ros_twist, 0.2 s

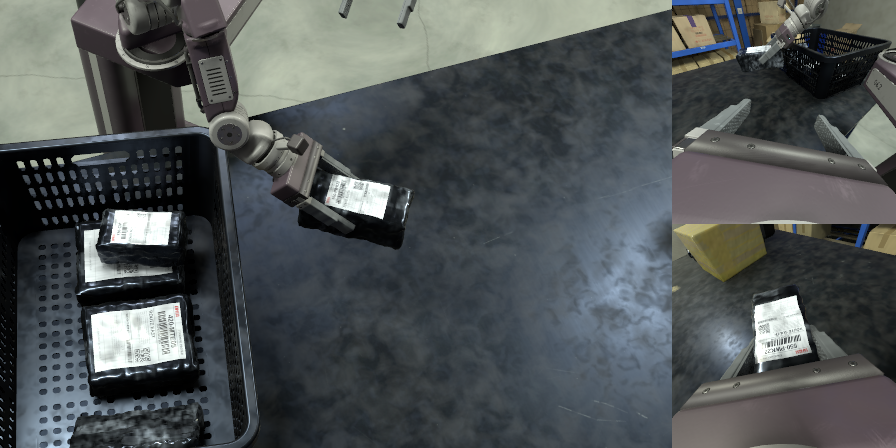R 523 -334 232, 79 17 -60, 22 -98 1, 79. L 392 54 269, 10 -92 -38, -97 -1 -24, 110. Camera 840 -1253 1711, -18 50 -85, 91 42 5

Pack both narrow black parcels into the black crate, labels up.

right_twist: {linear: {x: -0.097, y: -0.145, z: 0.163}, angular: {x: -0.05, y: -0.05, z: -0.42}}
right_gripper: {position: 0.074}
left_twist: {linear: {x: 0.000, y: 0.000, z: 0.000}, angular: {x: 0.00, y: 0.00, z: 0.00}}
left_gripper: {position: 0.110}
